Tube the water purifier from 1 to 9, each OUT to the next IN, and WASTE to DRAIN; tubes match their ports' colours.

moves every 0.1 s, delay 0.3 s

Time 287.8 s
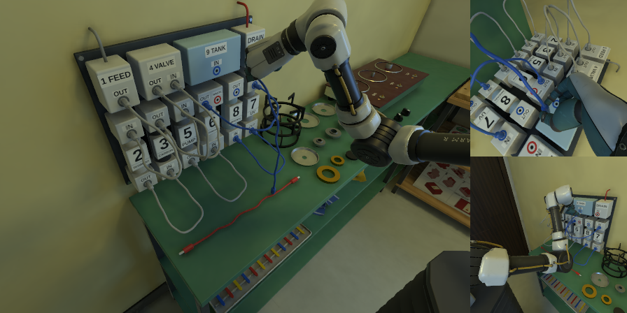C542 R504571408473563573417524449003t516534624i516560625m507545563r490542556l478542550e581593368

R484501514499500501500
R493500508
R498499502
hold
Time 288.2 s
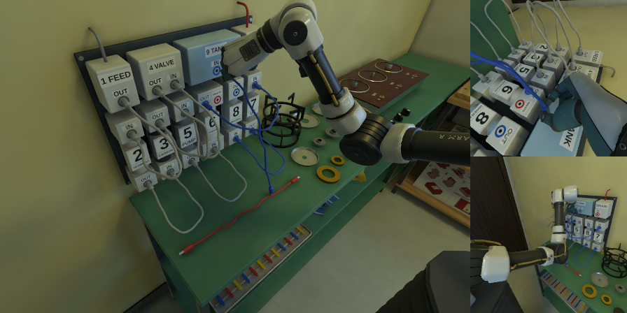C542 R492572413467566567420518443003t516534624i516560625m507545563r490542556l478542550e573588365

hold
hold
hold
R501498498
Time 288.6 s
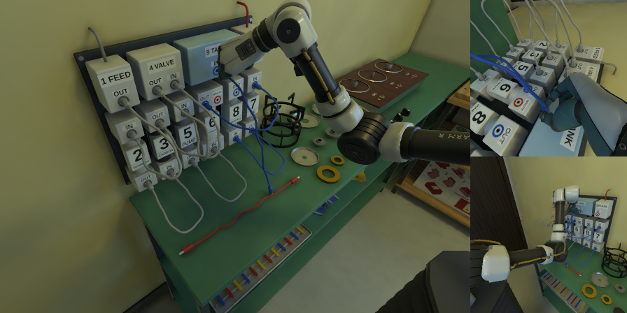C542 R492572414467566567420517443003t516534624i516560625m507545563r490542556l478542550e573588365

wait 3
R499499502501499501500
R496499505502498502500
R495499506
R496498505
R497497502501500500500
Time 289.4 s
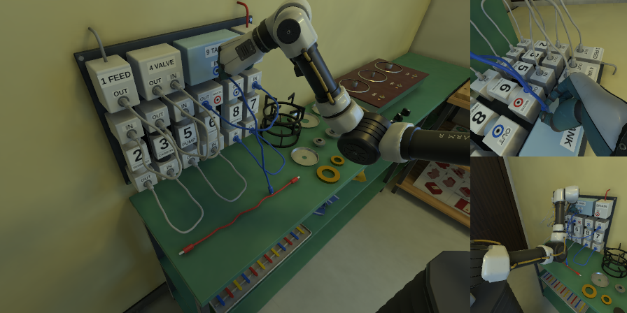C542 R491573414466565568420517443003t516534624i516560625m507545563r490542556l478542550e573588365

Rt500514496r500501500
hold
hold
hold
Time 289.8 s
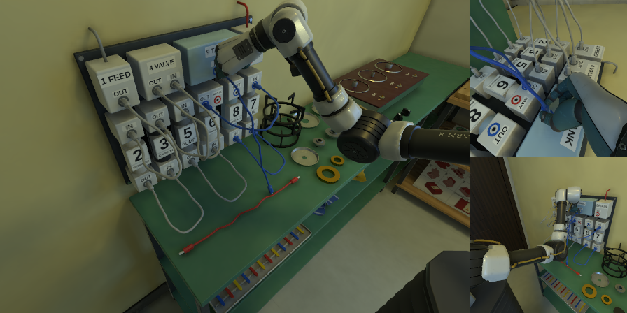C542 R489573417465564568420517442003t516534624i516560625m507545563r490542556l478542550e572587365

hold
hold
hold
hold
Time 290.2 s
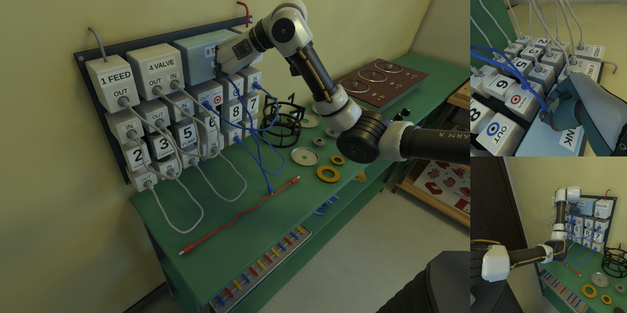C542 R489572417465564568420517442003t516535624i516560625m507545563r490543556l478542550e572587365

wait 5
Rt498513495
hold
hold
hold
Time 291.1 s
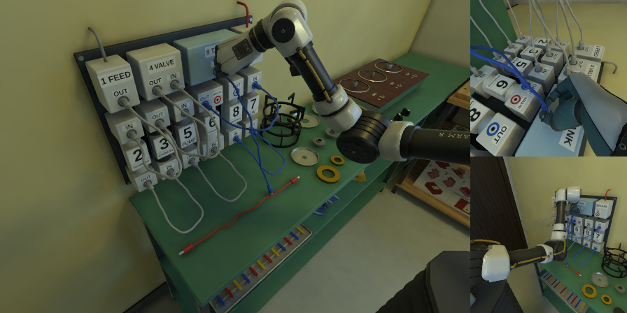C542 R489572417465564568420517442003t516535624i516560625m507545563r490543556l478542550e572587365

hold
hold
hold
hold
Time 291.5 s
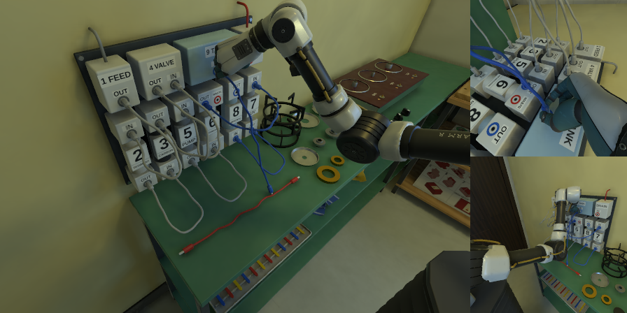C542 R489572417465564568420517442003t515535624i516560625m507545563r490543556l478542550e572587365

R499497501t500516494i503484494l500500501
R498497503t502525489i505475489m500500501
R497497505t502527488i505473488
R496498505i505473487
hold
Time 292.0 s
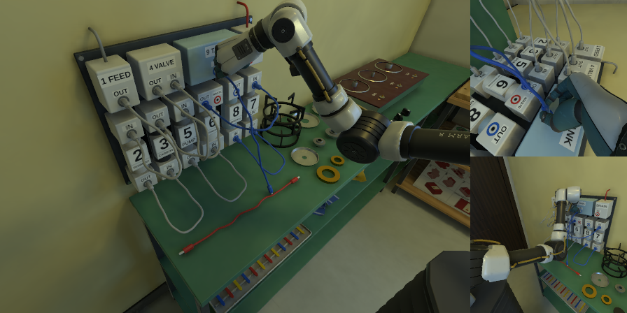C542 R489572417465564568420517442003t515535624i516560625m507545563r490543556l478542551e571586365

Rt500526488m500500499l501500500
R499498501
hold
hold
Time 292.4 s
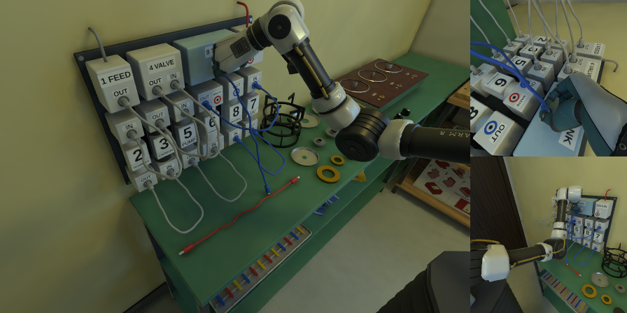C542 R488572418465564568420518442002t517536624i517560625m507545563r490543556l478542551e570585365

hold
hold
hold
hold
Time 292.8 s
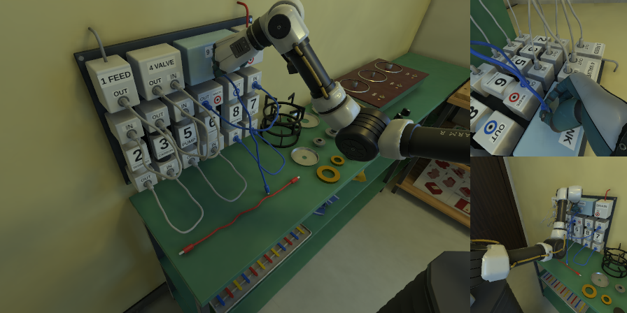C542 R488572419465564568420517442002t516536623i517560625m507545562r490543556l478542551e570585365

hold
R501497497t500514496i501485495
R502498496t501500500i500499500
R505498493500498500500t500498500i500502500
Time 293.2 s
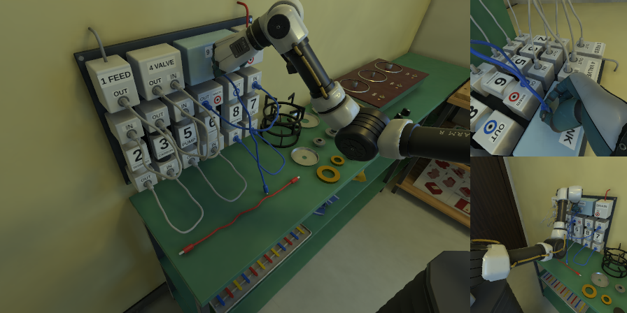C542 R488572419465564568420517442002t516536623i517560625m507545562r490543556l478542551e570585365

R508498490500496500500t500497500i501504500
R511498486499495500500
R511499486499495500500i500501500
R507499491t500497500i499501500m500499505r500498503l501498503
